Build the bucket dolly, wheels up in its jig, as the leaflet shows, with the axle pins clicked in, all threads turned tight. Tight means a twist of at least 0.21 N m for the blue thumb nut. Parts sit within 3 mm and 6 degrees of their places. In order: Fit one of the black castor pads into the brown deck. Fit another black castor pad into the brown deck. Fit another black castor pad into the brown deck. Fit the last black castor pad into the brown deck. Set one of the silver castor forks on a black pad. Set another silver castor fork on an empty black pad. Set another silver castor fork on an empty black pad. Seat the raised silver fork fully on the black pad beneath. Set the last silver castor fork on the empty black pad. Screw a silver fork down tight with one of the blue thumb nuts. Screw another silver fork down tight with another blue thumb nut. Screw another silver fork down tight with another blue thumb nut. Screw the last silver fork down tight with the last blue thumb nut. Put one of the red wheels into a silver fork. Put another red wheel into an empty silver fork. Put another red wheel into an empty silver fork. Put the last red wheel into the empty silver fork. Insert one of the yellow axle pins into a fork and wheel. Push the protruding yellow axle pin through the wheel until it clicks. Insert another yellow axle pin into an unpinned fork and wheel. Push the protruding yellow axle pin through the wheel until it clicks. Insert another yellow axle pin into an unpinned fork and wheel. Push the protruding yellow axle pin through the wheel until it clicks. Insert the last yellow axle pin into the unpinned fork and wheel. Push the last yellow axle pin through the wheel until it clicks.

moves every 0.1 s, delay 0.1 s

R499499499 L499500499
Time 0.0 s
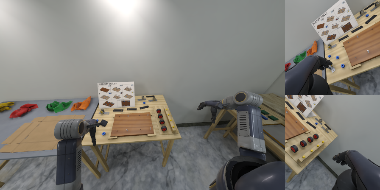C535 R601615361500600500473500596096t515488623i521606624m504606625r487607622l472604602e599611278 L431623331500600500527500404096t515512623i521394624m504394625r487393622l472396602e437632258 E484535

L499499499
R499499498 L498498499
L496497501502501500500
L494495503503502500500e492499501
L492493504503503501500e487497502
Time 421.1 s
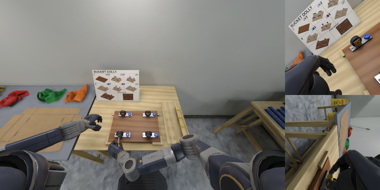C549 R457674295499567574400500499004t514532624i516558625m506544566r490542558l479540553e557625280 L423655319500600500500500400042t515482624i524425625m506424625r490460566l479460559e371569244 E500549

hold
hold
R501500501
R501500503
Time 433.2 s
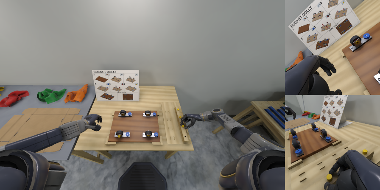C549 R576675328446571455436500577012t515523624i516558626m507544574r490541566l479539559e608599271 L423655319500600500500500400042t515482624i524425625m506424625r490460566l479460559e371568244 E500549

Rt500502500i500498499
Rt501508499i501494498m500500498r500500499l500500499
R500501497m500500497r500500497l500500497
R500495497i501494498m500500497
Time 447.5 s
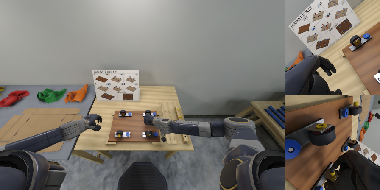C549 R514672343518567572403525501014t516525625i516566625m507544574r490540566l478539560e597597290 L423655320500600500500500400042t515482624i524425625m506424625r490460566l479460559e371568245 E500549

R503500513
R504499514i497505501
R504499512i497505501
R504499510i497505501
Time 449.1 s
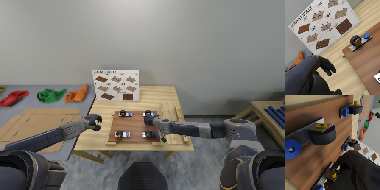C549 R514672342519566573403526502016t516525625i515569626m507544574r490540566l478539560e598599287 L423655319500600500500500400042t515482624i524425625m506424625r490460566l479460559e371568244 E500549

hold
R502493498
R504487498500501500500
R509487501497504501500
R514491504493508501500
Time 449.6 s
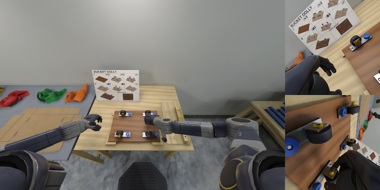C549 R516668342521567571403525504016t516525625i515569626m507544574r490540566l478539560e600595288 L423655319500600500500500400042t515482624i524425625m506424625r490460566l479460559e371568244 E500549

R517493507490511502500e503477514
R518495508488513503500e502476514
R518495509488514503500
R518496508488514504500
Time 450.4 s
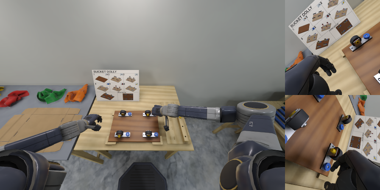C549 R532666348533589533408521534016t516525625i515569626m507544574r490540566l478539560e602578296 L423655319500600500500500400042t515482624i524425625m506424625r490460566l479460559e371568244 E500549

R516497507490514507500
R516498507490514507500
R517498507490514508500
R517498507490513508500
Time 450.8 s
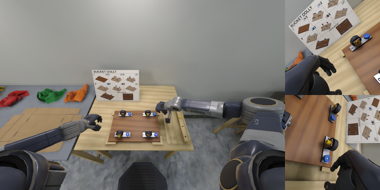C549 R538665351527596512415518550016t516525625i515569626m507544574r490540566l478539560e604573295 L423655319500600500500500400042t515482624i524425625m506424625r490460566l479460559e371568244 E500549

R517498507491513508500
R517498507491514509500
R517499506492514510500
R516499506492514510500
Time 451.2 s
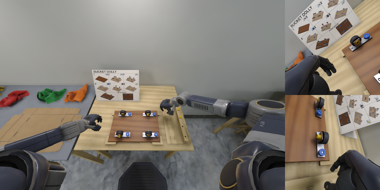C549 R545665353514599494425515564016t516525625i515569626m507544574r490540566l478539560e607575291 L423655319500600500500500400042t515482624i524425625m506424625r490460566l479460559e371568244 E500549

R517499506493514510500e505510490
R517499506493514510500
R517499506494513510500
R517499505495513511500
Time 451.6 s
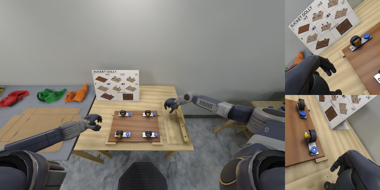C549 R552665356496598482438512577016t516525625i515569626m507544574r490540566l478539560e609580286 L423655319500600500500500400042t515482624i524425625m506424625r490460566l479460559e371568244 E500549

R518499505495514512500
R518499505495514512500
R518500505496514511500
R518500505497514512500
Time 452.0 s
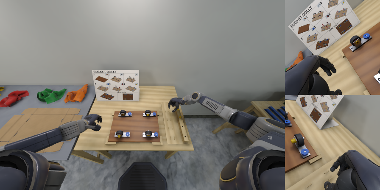C549 R559664359475594478454508588016t516525625i515569626m507544574r490540566l478539560e611587279 L423655319500600500500500400042t515482624i524425625m506424625r490460566l479460559e371568244 E500549

R518500505497513512500
R518500505498513512500e499512490
R519500505498514512500
R520501505499514512500
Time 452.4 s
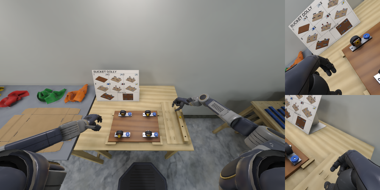C549 R566664362454587482472504596016t516525625i515569626m507544574r490540566l478539560e610593274 L423655319500600500500500400042t515482624i524425625m506424625r490460566l479460559e371568244 E500549

R520502505500514512500
R520502505500514512500
R520503505500513512500
R517505504501511510500
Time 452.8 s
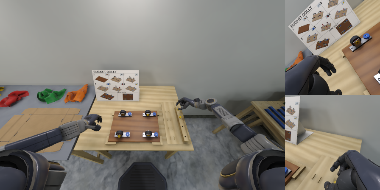C549 R574665365436576494492501600016t516525625i515569626m507544574r490540566l478539560e608601269 L423655319500600500500500400042t515482624i524425625m506424625r490460566l479460559e371568244 E500549

R511507502501508508500
R505507501501506505500
R502504500501503502500
hold
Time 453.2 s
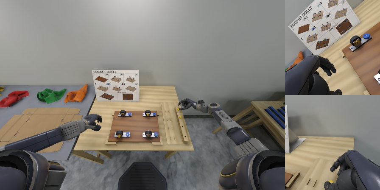C549 R577668366429571501501500600016t516525625i515569626m507544574r490540566l478539560e605605268 L423655319500600500500500400042t515482624i524425625m506424625r490460566l479460559e371568244 E500549

hold
R499499499500500500500
R500500499
R499507497
R498514495e496504502
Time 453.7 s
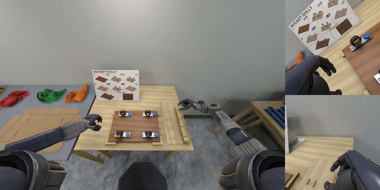C549 R577669366429571501501500600016t516525625i515569626m507544574r490540566l478539560e605606268 L423655319500600500500500400042t515482624i524425625m506424625r490460566l479460559e371568244 E500549

R498515496
R499512498
R500507499
hold
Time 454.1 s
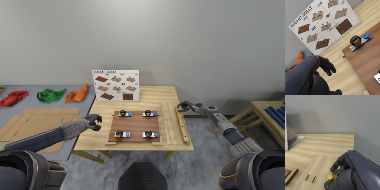C549 R577674365429571501501500600016t516525625i515569626m507544574r490540566l478539560e603607269 L423655319500600500500500400042t515482624i524425625m506424625r490460566l479460559e371568244 E500549

hold
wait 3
R499498499
hold
hold
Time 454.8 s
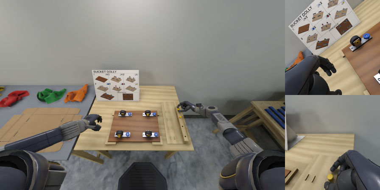C549 R576674365429571501501500600016t516525625i515569626m507544574r490540566l478539560e603607269 L423655319500600500500500400042t515482624i524425625m506424625r490460566l479460559e371568244 E500549

hold
R500500498t499506500i500493500
R500501498
R500502499t500506500i501492500
Rt500505500i501492500
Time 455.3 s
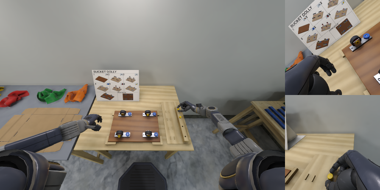C549 R577675365429571501501500600007t515531625i515562626m507544574r490540566l478539560e603607269 L423655319500600500500500400042t515482624i524425625m506424625r490460566l479460559e371568244 E500549

R500501499t500505500i501492500
Rt499502499i500496499
R500501499t499507498i501492497m500500499r500500499l500500499
Rt500512496i502488495m500500497r500500497l500500497
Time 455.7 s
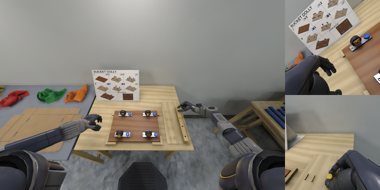C549 R577675365429571501501500600004t516532625i516559626m507544574r490540566l478539559e602607269 L423655319500600500500500400042t515482624i524425625m506424625r490460566l479460559e371568244 E500549

Rt500515495i502486494l501500497
Rm500500497r500500497
R500499499t500513496m500500497r500500497l501501498
R500493499m500500497r500500497l501500498
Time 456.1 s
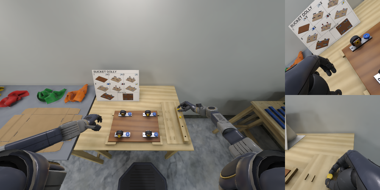C549 R577675365429571501501500600003t516533624i516558625m507544570r490540562l479540556e602608269 L423655319500600500500500400042t515482624i524425625m506424625r490460566l479460559e371568244 E500549

R500484499t500511496i502488496m500500497r500500497l500500498
R498473498t499507498i501492498m500500497r500500497l500500498
R495467498500499499500t500506498i501494498m500500497e516484491
R487471496499494495500t500507498i501493498r499501499l500501499e516479499
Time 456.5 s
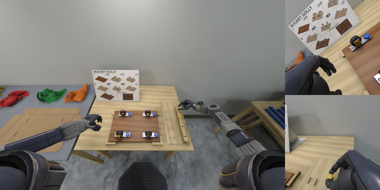C549 R576665364430571500500500600004t515532624i516558626m507544566r491540559l479540553e607603265 L422655319500600500500500400042t515482624i524425625m506424625r490460566l479460559e371568244 E500549

R479479495499489490500t501509498i502491497l500501499e513477508
R475487496499486488500t501510497i502490497m500501498r500501499l500501499e509478514
R476491496499486488500t501512497i502489497l500501499e506479517
R477493495500486488500t501510497i501490497r500501498l500501499e504479517
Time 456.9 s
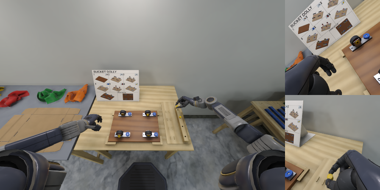C549 R567659362444582487482503598004t515533624i516558626m507545564r490541558l478541552e612594270 L423655319500600500500500400042t515482624i524425625m506424625r490460566l479460559e371568244 E500549

R477494495501486488500t501506499i501493498
R478496494502486488500m500499501r499501500
R478497494502486488500i501493498r500501501l501499501
R479497495502486488500t501507498m500499502
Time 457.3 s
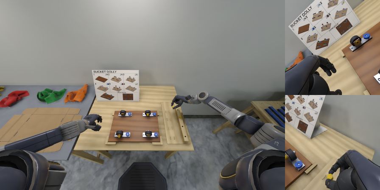C549 R557658360464591479462506592004t515532625i516558626m507544564r490542557l478542552e612586278 L423655319500600500500500400042t515482624i524425625m506424625r490460566l479460559e371568244 E500549

R479498495503486488500
R479498495504486488500
R480498494505486488500e494481519
R481498494505486489500e493482518
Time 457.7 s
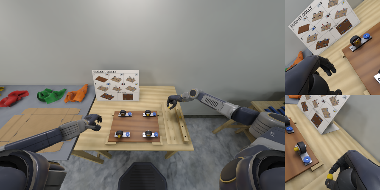C549 R549657358486597479445510583004t515532624i516558626m507544566r490542558l479541553e610578285 L423655319500600500500500400042t515482624i524425625m506424625r490460566l479460559e371568244 E500549

R481499494505486489500e491484518
R480499494506486489500e490486517
R481499494507486490500e489486517
R481499493507487490500
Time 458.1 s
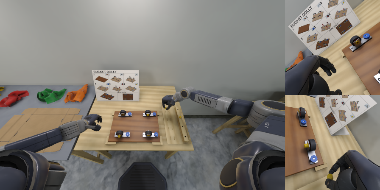C549 R542657356506599487430513570004t516532624i516558626m507544566r490542558l479541553e606572293 L423655319500600500500500400042t515482624i524425625m506424625r490460566l479460559e371568244 E500549

R481499493508486490500
R481500493508486491500
R482500493508486491500
R482500493509486491500
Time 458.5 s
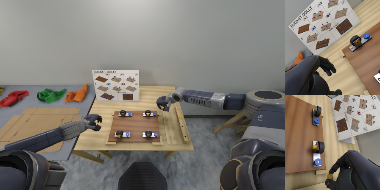C549 R534657354521598502419517556004t516532624i516558626m507544566r490542558l479541553e601566299 L423655319500600500500500400042t515482624i524425625m506424625r490460566l479460559e371568244 E500549

R482501492510486492500
R482501492510486493500
R482501492510486493500
R482501492511487493500e489504508
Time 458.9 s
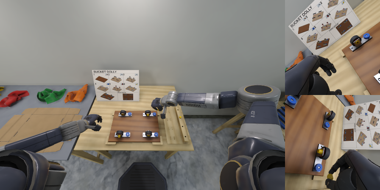C549 R526658352530593522411520540004t516532624i516558626m507544566r490542558l479541553e596566303 L423655319500600500500500400042t515482624i524425625m506424625r490460566l479460559e371568244 E500549

R482501492511487494500
R482502492511486494500
R481503492511486495500
R482503492512486496500
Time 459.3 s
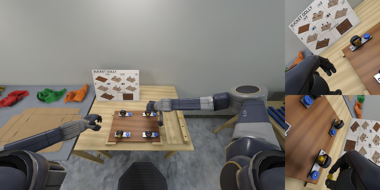C549 R518658350532584543406523525004t516532624i516558626m507544566r490542558l479541553e592570306 L423654319500600500500500400042t515482624i524425625m506424625r490460566l479460559e371568244 E500549

R481503492512486496500
R480503491512486496500
R479503491512486497500
R478504491512486498500
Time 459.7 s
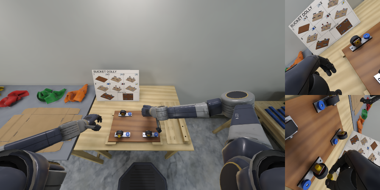C549 R509659347524573564404525509004t516532624i516558626m507544566r490542558l479541553e590578305 L423654319500600500500500400042t515482624i524425625m506424625r490460566l479460559e371568244 E500549

R474505491512487499500
R464507489508492499500
R454509487e461521511
R449510486t502507498r500500501l500500501e453518512
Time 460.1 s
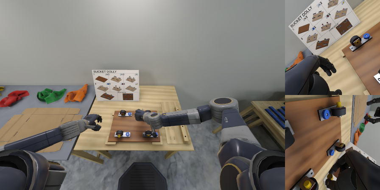C549 R492662343517565574403526499004t516532624i516558626m507544566r490542558l479541553e579588307 L423654319500600500500500400042t515482624i524425625m506424625r490460566l479460559e371568244 E500549

R449510486e452518508
R449511486t502509498i501491497m500501499r499500500e451518504
R450512487t501510497i501490496r500500498l500500499e450516500
R455512489t501511497i502489496m500501498r500501498l500501498e453512497
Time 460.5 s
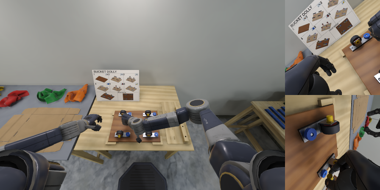C549 R470668338518565574404526500004t517532624i516558626m507545565r490542558l478541553e557596309 L423655319500600500500500400042t515482624i524425625m506424625r490460566l479460559e371568244 E500549

R461512492t501513496i502488496r500501498e459509495
R472513498t500514496i502487496m500500498e470507495
R485512502
R495506503t500513496i502486495
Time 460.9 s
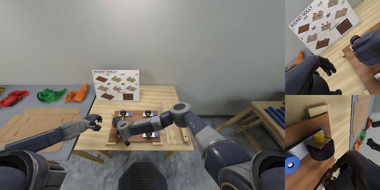C549 R457673337518565574404527500003t517533624i516558626m507545563r490543556l478542551e544599307 L423655319501600500500500400042t515482624i524425625m506424625r490460566l479460559e372568244 E500549

Rt501511497i502488496l500500499
R501499500t500507498i501492497
Rt500505499i501493498m500500501l501499501
Rt500506498m500499502r500499501
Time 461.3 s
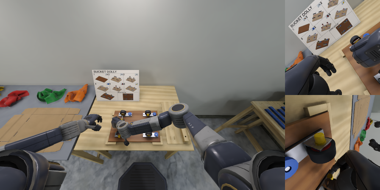C549 R456674337517565574403526500004t517532625i516558626m507545563r490543556l478542551e543600307 L423655319500600500500500400042t515482624i524425625m506424625r490460566l479460559e371568244 E500549

R501500500500499501500r500499502
R502500502m500500502l500500501
R502499504
R502499504
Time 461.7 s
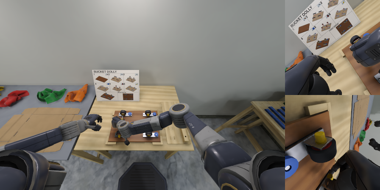C549 R457674338516565574403525499004t517532624i516558626m507544565r490542558l478541553e544600307 L423655319500600500500500400042t515482624i524425625m506424625r490460566l479460559e371568244 E500549

R501499504
R501499504
R500499503
R501499503
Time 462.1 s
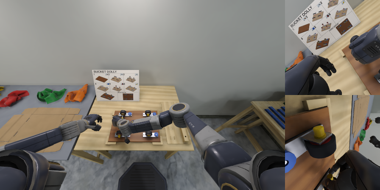C549 R457674340516565574403525499004t517532624i516558626m507545566r490542558l478541553e544599307 L423655319500600500500500400042t515482624i524425625m506424625r490460566l479460559e371568244 E500549

hold
hold
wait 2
Rt499506499
hold
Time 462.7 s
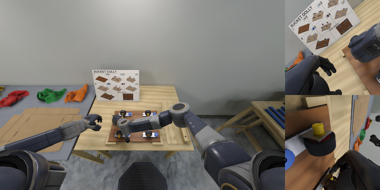C549 R457674341516565574403525499004t517532624i516558626m507545566r490542558l478541553e544599308 L423655319500600500500500400042t515482624i524425625m506424625r490460566l479460559e371568244 E500549

hold
hold
R501500501t500510497i501491497
R501500504i501490497m500500499r500501499l500500499
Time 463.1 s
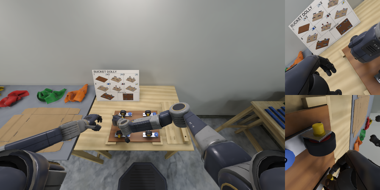C549 R457674341516565574403525499004t516532625i516558626m507545566r490542558l478541553e544599308 L423655319500600500500500400042t515482624i524425625m506424625r490460566l479460559e371568244 E500549

R501499506t500511497i502489497m500500498r500501498
R501499506l500501499
R502499507t500511497i502488496
R502499508t500514496i502486495m499500499
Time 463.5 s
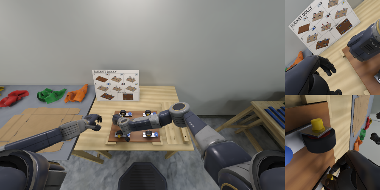C549 R456674343516565574403525498004t516533625i516558626m507545564r490543557l478542551e543599308 L423655319500600500500500400042t515482624i524425625m506424625r490460566l479460559e371568244 E500549

Rt499516495i502484494
Rt500518494i503483493
R502499502t500520493i503481492
Rt501522492i504479491
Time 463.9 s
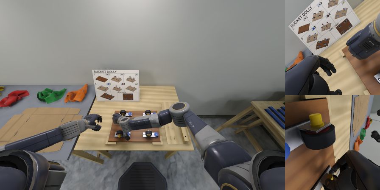C549 R456674345516565574403525498003t516532625i516557626m506545563r490543557l478542551e543598308 L423655319500600500500500400042t515482624i524425625m506424625r490460566l479460559e371568244 E500549

hold
Rt500521493
hold
hold
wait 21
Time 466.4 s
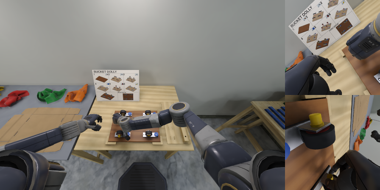C549 R457674345516565574403525498003t516533625i516557626m506545563r490543557l478542551e543598308 L423655319500600500500500400042t515482624i524425625m506424625r490460566l479460559e371568244 E500549

Rt500517494i503484493
Rt500507498i501494498
Rt500499500i500501500
Rt500498500i499502500
Rt499497500i499503500
Rt499496500i499503500
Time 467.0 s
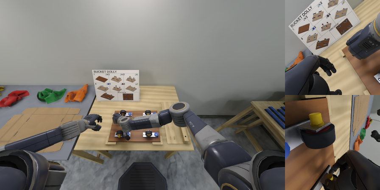C549 R457674345516565574403525499006t517531625i516560626m506545563r490543557l478542551e543598308 L423655319500600500500500400042t515482624i524425625m506424625r490460566l479460559e371568244 E500549

Rt499493500i499510500m500499505r500498503l500499501
Rt499496500i499508500m500499504r500499503l501497503
Rm500498505r500498507l501497504
Ri500501500m500500505l501499505
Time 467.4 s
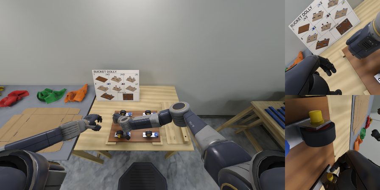C549 R457674345516565574403525499016t516525625i515568626m506544567r490542559l478540553e543598308 L423655319500600500500500400042t515482624i524425625m506424625r490460566l479460559e371568244 E500549

Rm500500505r500499505
Rm500501504l500500503
Rr500500502
Rm500500502l500500502
